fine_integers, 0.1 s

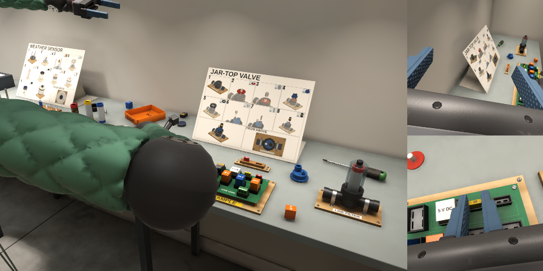R 716 -255 52, 72 25 -64, 33 -94 0, 18. L 746 155 480, 63 -76 -16, -77 -60 -21, 110. Base. Camera 137 -977 577, 62 64 -44, 72 -69 1
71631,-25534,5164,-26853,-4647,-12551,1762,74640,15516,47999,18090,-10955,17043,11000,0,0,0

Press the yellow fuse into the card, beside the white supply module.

71649,-25496,5098,-26853,-4634,-12519,48,74474,15504,48162,18067,-10960,17075,11000,-4,-6,-3
